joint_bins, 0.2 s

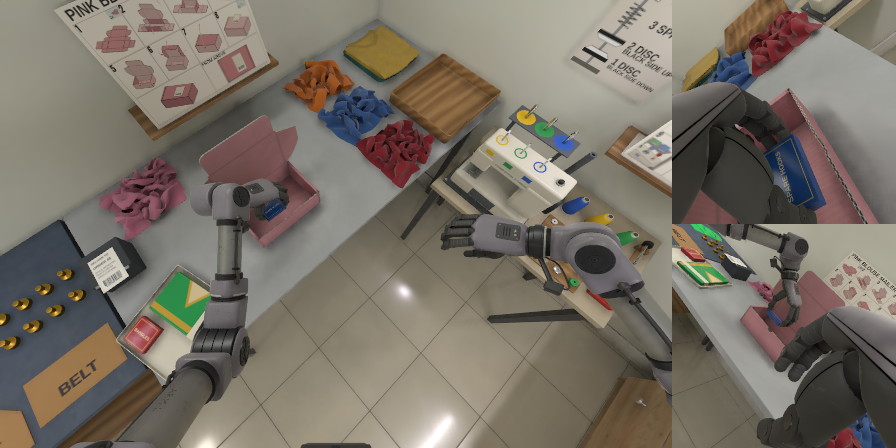R joints -10 63 124 102 -57 -53, 388 -282 1054, 10 29 -95, 29 90 31, 47, tips 15 16 125, 23 78 125, 5 78 125, -14 78 122, -35 78 109. L joints 18 0 90 29 -80 -46, 552 187 916, 3 -3 -100, -67 74 -5, 64, tips 15 -5 124, 24 -83 125, 5 -84 125, -14 -84 121, -35 -79 109. Torso joints 567. Base. Head 0 69. Camera 216 0 1654, 36 0 -93, 0 -100 0

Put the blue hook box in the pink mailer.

127 129 128 128 129 128 123 128 128 128 128 128 128 128 128 128 128 128 128 128 128 128 126 129 110 131 145 118 130 128 128 128 128 128 128 128 128 128 128 128 128 128 128 128 128 128 128 128 128 128
